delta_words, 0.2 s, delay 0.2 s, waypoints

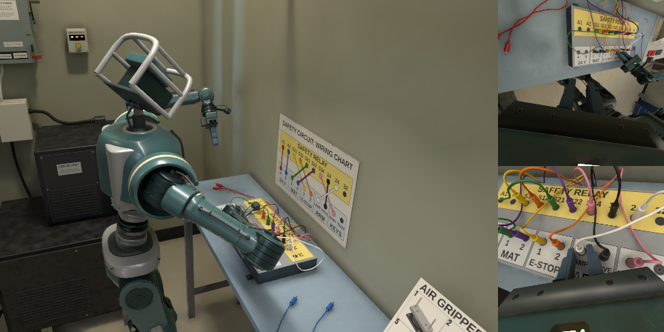R 52 852 1234, 45 74 51, 75 0 -66, 21. L -124 629 1609, 22 85 -48, 14 -52 -84, 21. Base. Camera 1774, 1 42 91, 100 -3 0

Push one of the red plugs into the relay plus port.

R left 10 up 20 near 10 tipaway 0 L right 10 down 40 away 20 tipaway 4 cw 3 tipleft 6 B500500500
